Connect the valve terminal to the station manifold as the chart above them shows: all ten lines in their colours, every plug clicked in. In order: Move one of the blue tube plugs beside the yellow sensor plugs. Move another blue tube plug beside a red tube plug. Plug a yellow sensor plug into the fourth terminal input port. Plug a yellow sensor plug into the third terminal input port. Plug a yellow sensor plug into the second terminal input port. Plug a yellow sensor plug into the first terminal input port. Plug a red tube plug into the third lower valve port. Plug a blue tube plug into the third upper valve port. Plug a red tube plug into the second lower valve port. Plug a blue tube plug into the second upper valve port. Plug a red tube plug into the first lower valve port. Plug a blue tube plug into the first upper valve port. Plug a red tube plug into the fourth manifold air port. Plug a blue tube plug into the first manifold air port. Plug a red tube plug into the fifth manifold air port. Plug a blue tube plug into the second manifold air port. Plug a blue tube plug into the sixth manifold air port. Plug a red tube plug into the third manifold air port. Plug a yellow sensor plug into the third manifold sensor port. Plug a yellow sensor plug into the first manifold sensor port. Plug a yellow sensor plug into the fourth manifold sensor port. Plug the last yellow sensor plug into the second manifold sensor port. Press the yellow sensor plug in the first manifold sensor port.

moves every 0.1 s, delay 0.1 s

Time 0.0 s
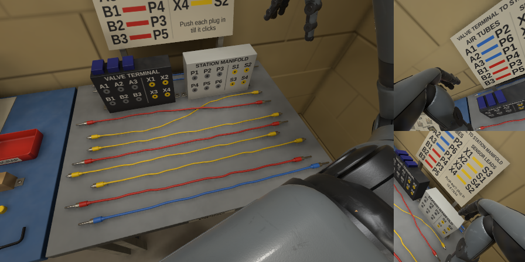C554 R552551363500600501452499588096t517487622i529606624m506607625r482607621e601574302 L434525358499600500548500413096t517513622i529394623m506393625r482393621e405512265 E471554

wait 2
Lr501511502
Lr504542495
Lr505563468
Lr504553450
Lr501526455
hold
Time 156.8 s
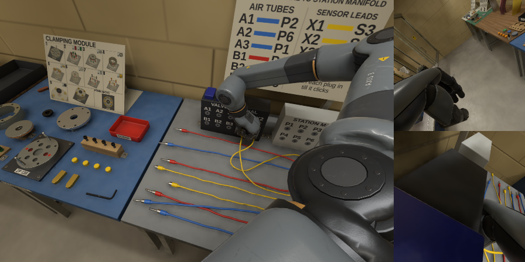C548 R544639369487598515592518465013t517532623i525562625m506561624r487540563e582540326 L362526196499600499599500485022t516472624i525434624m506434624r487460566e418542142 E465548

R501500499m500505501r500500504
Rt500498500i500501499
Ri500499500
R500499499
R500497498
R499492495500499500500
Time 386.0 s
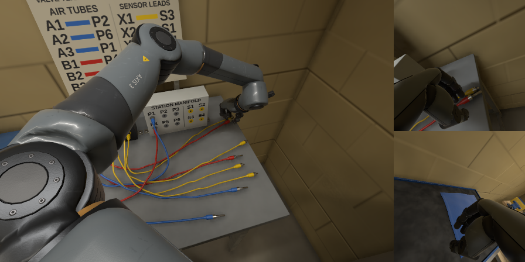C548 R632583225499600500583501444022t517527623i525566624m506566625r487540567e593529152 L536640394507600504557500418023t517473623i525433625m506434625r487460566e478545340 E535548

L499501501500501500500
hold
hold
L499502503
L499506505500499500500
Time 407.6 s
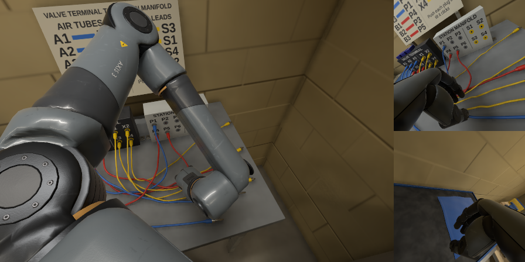C548 R632583225499600499583501444022t517527623i525566624m506566625r487540567e593530152 L499639312506600505554501416022t517472624i525434624m506434624r487460567e473538341 E535548

L515508470499519499500
L514510471499518499500
L512513474499518499500
L511516478499517499500
L508515484500513499500
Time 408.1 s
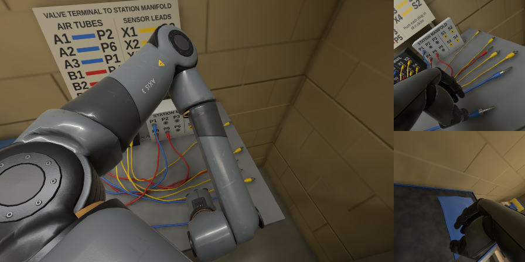C548 R632583225499600499583501444022t517527623i525566624m506566625r487540567e593530152 L506645297509600501522499402022t517472624i525434624m506434624r487460567e490547336 E535548

L505511490500509499500
L502506495499505500500
hold
L499500501500500500500
hold
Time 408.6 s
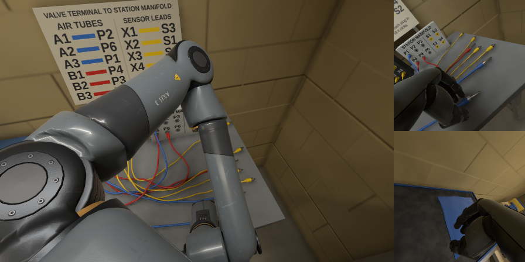C548 R632583225499600500583501444022t517527623i525566624m506566625r487540567e593530152 L508649293509600500510499401022t517472624i525434624m506434624r487460567e493550334 E535548

hold
hold
L501501502
L501503505500499500500
L502506508500497500500
L503508509500496500500
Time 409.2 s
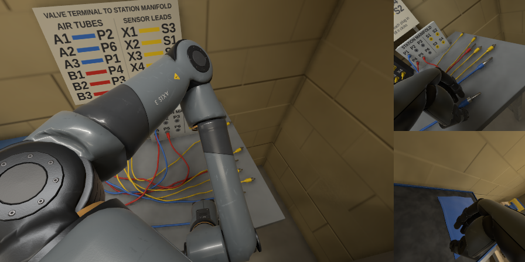C548 R632583225499600500583501444022t517527623i525566624m506566625r487540567e593530152 L508650294509600500512499401022t517472624i525434624m506434624r487460567e492550335 E535548

L503509507
L502510505500499500500
L501511502
L500510500
L499508499
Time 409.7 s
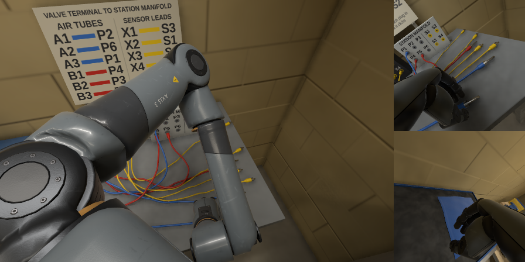C548 R632583225499600500583501444022t517527623i525566624m506566625r487540567e593529152 L510656297509600500515499401022t517472624i525434624m506434624r487460567e492553335 E535548

L500505500
hold
L500501500
Lm500500501
hold
Lt500497500i500502500m500501501
Lt500495500i500504500m500504501
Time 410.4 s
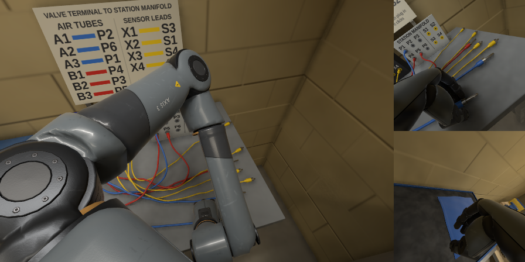C548 R632583225499600500583501444022t517527623i525566624m506566625r487540567e593530152 L510657297509600501515499401022t517472624i525434624m506435624r487460567e493554334 E535548

L500503499t500495500
Lt500495500i500504500m500505500
Lt500496500i500504500m500505500
L500503498t500496500i500504500
Lt500501500i500502500m500499501
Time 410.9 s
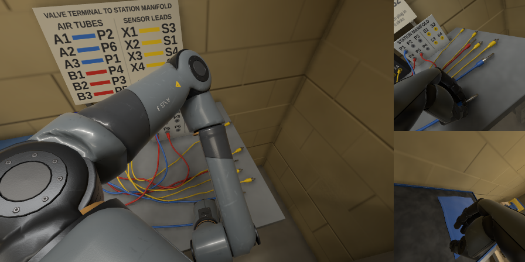C548 R632583225499600500583501444022t517527623i525566624m506566625r487540567e593530152 L510657297509600501515500401011t517467624i525439625m506439624r487460567e493554334 E535548

Lt501492497i500502499m500502499r500500499
Lt502483494i500506497m500506497r500500497
Lt503477491i499509496m500509496
L500502498t502480492i499510496r500500497
Li499510497m500509497r500500497
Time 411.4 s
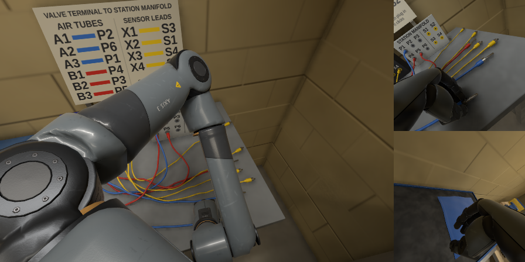C548 R632583225499600500583501444022t517527623i525566624m506566625r487540567e593529152 L510658297509600501515499401008t517464623i525440624m506439623r487460564e493554334 E535548

Lt502481493
Lr500500497
hold
L500498499r500500497
L500493500
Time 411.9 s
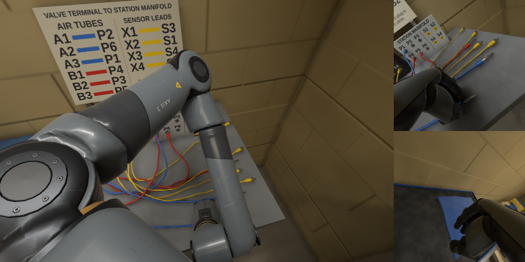C548 R632583225499600500583501444022t517527623i525566624m506566625r487540567e593530152 L510657297509600501515499401008t517464623i525440624m506439624r487460560e493554334 E535548

L500487501
L499484501r500499499
L499485501
L500489501
L500494500m500510496r500499499
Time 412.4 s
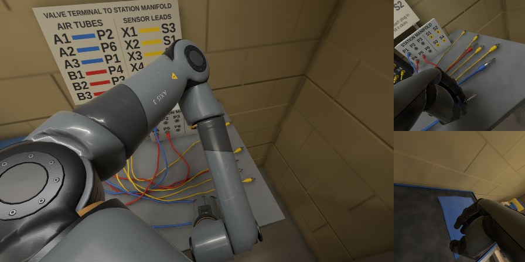C548 R632582225499600500583501444022t517527623i525566624m506566625r487540567e593529152 L510651297509600500515499401008t517464623i525440624m506439624r487459558e491548335 E535548

hold
hold
hold
L499496501500497499500
L498492501500494498500
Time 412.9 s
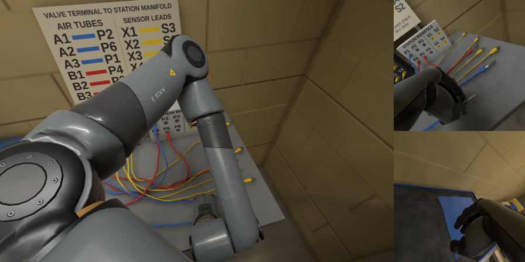C548 R632583225499600500583501444022t517527623i525566624m506566625r487540567e593529152 L509649297509600500517499401008t517464623i525440624m506440624r487458557e491547336 E535548

L497486503501491496500
L496481505501488494500
L494479508501485493500
L491479510501483493500
L489481513500483494500
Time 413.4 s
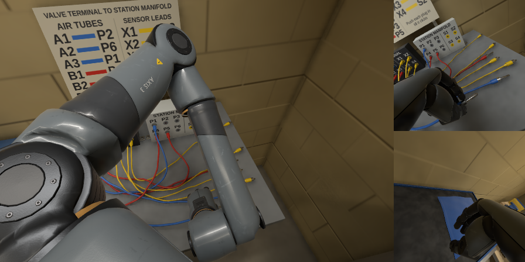C548 R632583225499600500583501444022t517527623i525566624m506566625r487540567e593530152 L507639301520598505539497408008t517464623i525440624m506440624r487458557e483543339 E535548

L488483516500483494500
L487485519500483495500
L486487520500483496500
L486490521500483497500
L486491522499482497500
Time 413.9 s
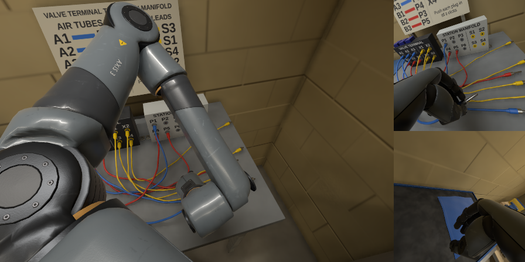C548 R632583225499600500583501444022t517527623i525566624m506566625r487540567e593530152 L500632311526596512566492425008t517464623i525440624m506440624r487458557e464535341 E535548

L486493523499482498500
L485494523499482499500
L485496524498482499500
L486497525498482499500
L486498524498482500500
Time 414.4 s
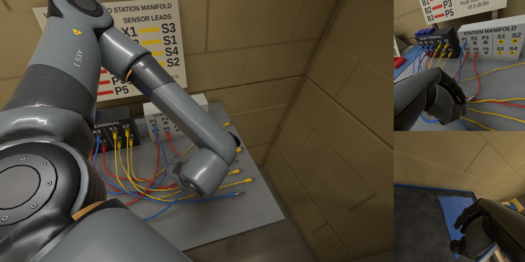C548 R632583225499600500583501444022t517527623i525566624m506566625r487540567e593530152 L493629324524596518587488452008t517464623i525440624m506440624r487458557e445531339 E535548

L485499524498482500500e477495493
L486499524499483500500e479496494
L487500525498483500500e482498494
L487502524497483501500e486500495
L488502524496483502500e491501497
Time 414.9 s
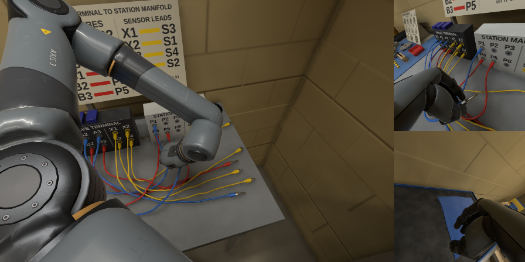C548 R632583225499600500583501444022t517527623i525566624m506566625r487540567e593530152 L485629337517596520598487483008t517464623i525440624m506440624r487458557e435530336 E535548

L489503524495483503500
L490504524494484504500
L490505523494484505500
L490505523494484505500t503482493m500510494r500499500
L491506522494485504500
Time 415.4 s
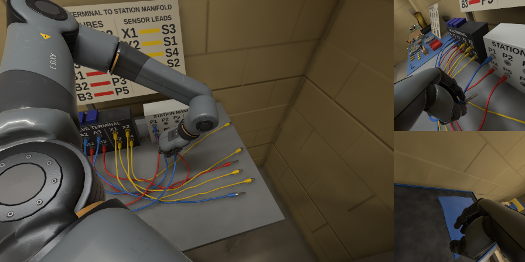C548 R632583225499600500583501444022t517527623i525566624m506566625r487540567e593529152 L479632349504599513599494515008t517464623i525440624m506440624r487458557e435533336 E535548

L492506520494486503500
L494505515496489502500
L496502510498493502500
L498501505
hold
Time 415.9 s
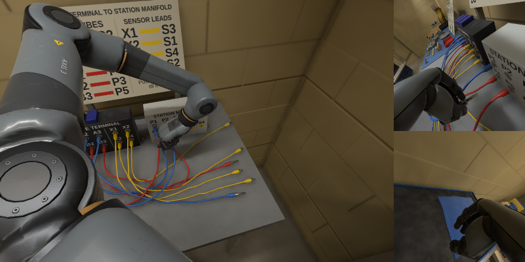C548 R632583225499600500583501444022t517527623i525566624m506566625r487540567e593529152 L476634356498600507595500532008t517464623i525440624m506440623r486457557e437536337 E535548

hold
hold
L499500504
L497500508500501500500
L496500515500502500500
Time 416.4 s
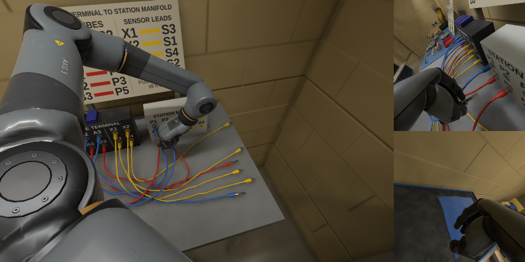C548 R632583225499600500583501444022t517527623i525566624m506566625r487540567e593529152 L475634358498600507595500531008t517464623i525440624m506440623r486457557e437536338 E535548

L494499520500503500500
L493499524501504500500
L492500524501504500500
L494500521501503500500
L495500516501502500500
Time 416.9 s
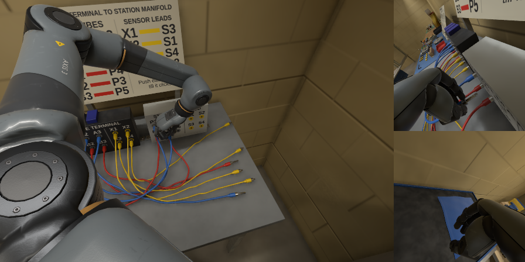C548 R632583225499600500583501444022t517527623i525566624m506566625r487540567e593529152 L472634370498600508597500525008t517464623i525440624m506440623r486457557e437536338 E535548

L497500511
L498500508
L499500504t502482493i499511496m500509496
L499500502
hold
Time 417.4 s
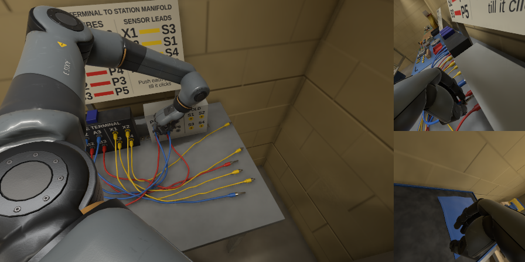C548 R632583225499600500583501444022t517527623i525566624m506566625r487540567e593529152 L471634374498600508597500524008t517464623i525440624m506440623r486457557e437537338 E535548

hold
L500500501
hold
hold
hold
L499500503t501487495i499508497m500507497
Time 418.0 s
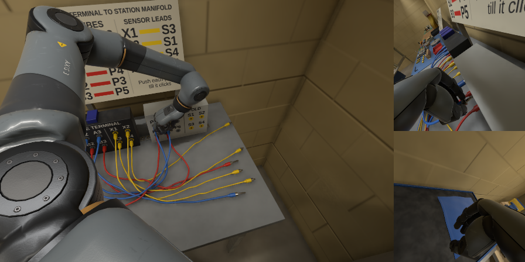C548 R632583225499600500583501444022t517527623i525566624m506566625r487540567e593529152 L471634374498600508597500524008t517464623i525440624m506440623r486457557e438537338 E535548

L499500506t500495499i500503499m500502499
L499500505t500501500i500499500m500499500
L500500501t500501500i500499500
L502502495501497500500t500502500i500498500m500498500
L504503489501494500500t500502500i500498500m500498500
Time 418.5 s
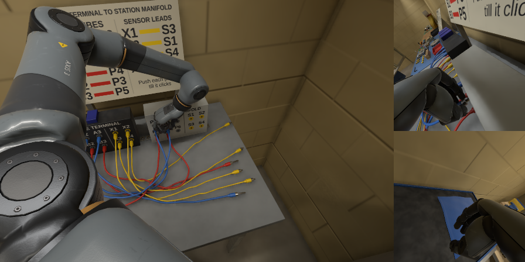C548 R632583225499600500583501444022t517527623i525566624m506566625r487540567e593529152 L470634375498600509597500525011t517466623i525438624m506438624r486457557e438537338 E535548

L503502491501495500500t500502500i500498500e502498500
hold
Lt500503500i500499500r500502504
Lt500503500i500499500m500499500r500501505
Lt500498500i500502500m500501501r500502509
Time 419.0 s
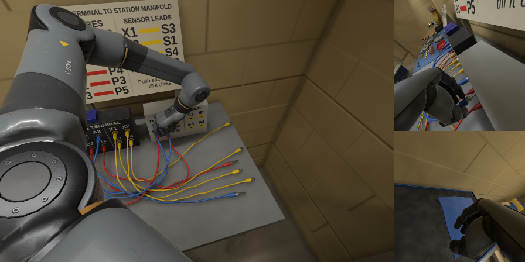C548 R632583225499600500583501444022t517527623i525566624m506566625r487540567e593529152 L471634372498599510595499530016t517469623i525436624m506437624r487458559e438536338 E535548

Lt500496500i500504500m500503501
hold
Lt500496500i500505500m500505500
Lt500497500i500499500m500505500
Lt500497500i500499500m500505500
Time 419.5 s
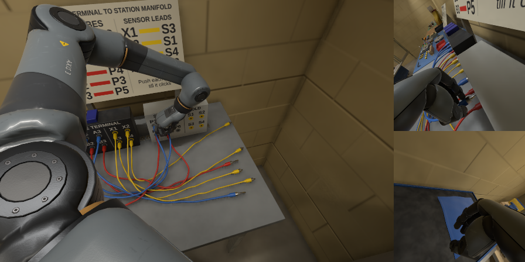C548 R632583225499600500583501444022t517527623i525566624m506566625r487540567e593529152 L471634372498600510595499530009t517465623i525439625m506441625r487459566e438536338 E535548

Lt500502500m500505500
Lt501494498i500506499m500503498
Lm500503498r500500498
Lr500500497
hold
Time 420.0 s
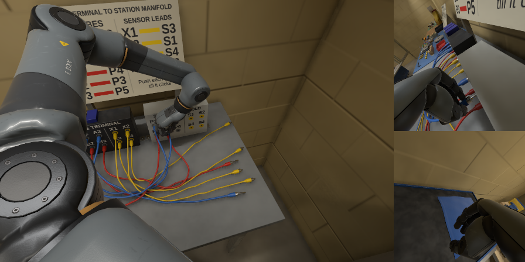C548 R632583225499600500583501444022t517527623i525566624m506566625r487540567e593529152 L471634372498600510595499530006t517465623i525440625m506443624r487459565e438536338 E535548

L500501500r500500498
hold
hold
L500500501
L499500503
L499500506
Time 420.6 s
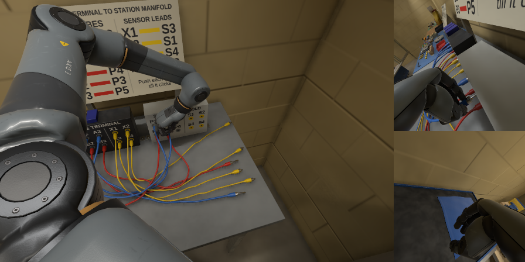C548 R632583225499600500583501444022t517527623i525566624m506566625r487540567e593529152 L471634373498600510595499530006t517464623i525440625m506443624r487459563e438536338 E535548

L498500509
L497501512
L497501515
L497503514
L497503514
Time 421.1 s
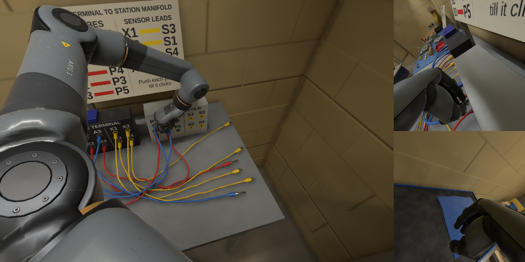C548 R632583225499600500583501444022t517527623i525566624m506566625r487540567e593530153 L470634377498600509595499530005t516463623i525441625m506442625r487459563e439537339 E535548

L498503512
L499504509
hold
L500504502m500507497
L501503499
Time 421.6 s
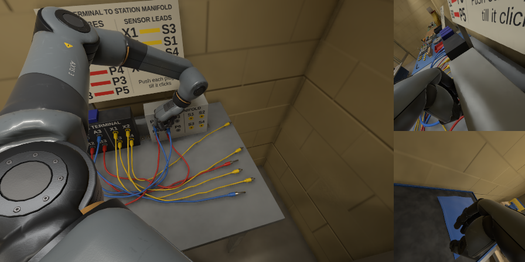C548 R632583225499600500583501444022t517527623i525566624m506566625r487540567e593530153 L470634379498600509595499530005t517463623i524443624m506440625r487459563e440537339 E535548

L501503496
L502503495
L502503495
hold
Lt498496499m500506498
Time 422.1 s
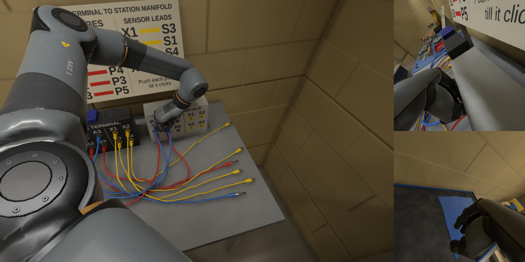C548 R632583225499600499583501444022t517527623i525566624m506566625r487540567e593529152 L470634377498599510595499530005t519464623i524443624m506441625r487459563e439537338 E535548

hold
Lt498497499m500504499
Lt500499500m500502500
Lt500501500i500499500m500499500
Lt500501500i500498500
Lt500502500i500497500m500498499
Lt500503500i500497500m500498499
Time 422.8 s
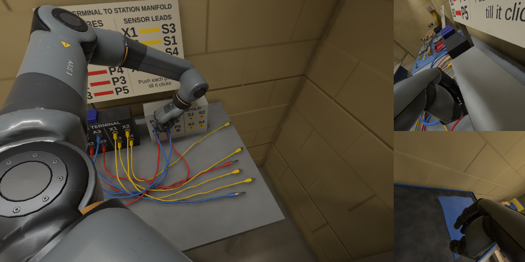C548 R632583225499600500583501444022t517527623i525566624m506566625r487540567e593529152 L470634377498599510595499530009t518465623i525442624m506438625r487459563e439537338 E535548

Lt500506500i501493501m500495500r500500501
Lt499505500i501492501m500495500r500500502
Lt499504500i501492500r500500503
Li500497500m500499500
Lt499502500r500500502
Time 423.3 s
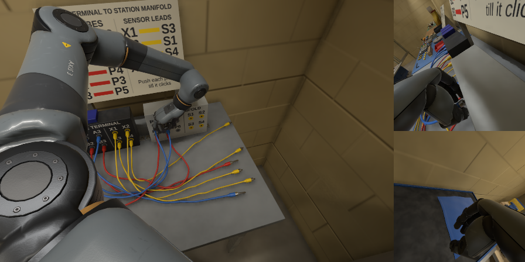C548 R632583225499600500583501444022t517527623i525566624m506566625r487540567e593529152 L470634377498599510595499530022t518471623i525432624m506433625r487459566e439537338 E535548

L500498499i500501500m500501500
L500496498i500501500
L501491494i500501500
L503487488
L506485478
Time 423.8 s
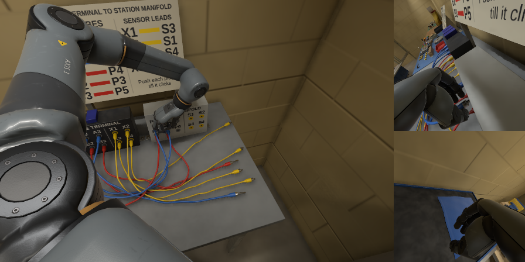C548 R632583225499600499583501444022t517527623i525566624m506566625r487540567e593529152 L471631374498599510595499530022t517472623i525434625m506434625r487459567e437535337 E535548

L508486470
L508488467499500501500
L508491468
L506495478
L503497489
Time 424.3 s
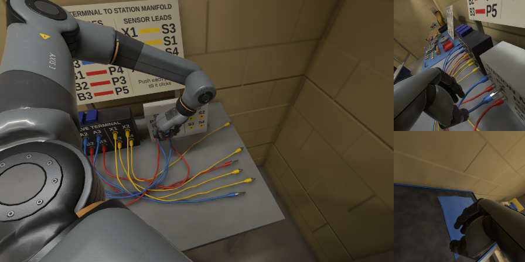C548 R632583225499600500583501444022t517527623i525566624m506566625r487540567e593529152 L475625358497600509595500530022t517472623i525434625m506434625r487459567e434532336 E535548

hold
hold
L500500500
hold
L500500501
L498502507503500501500
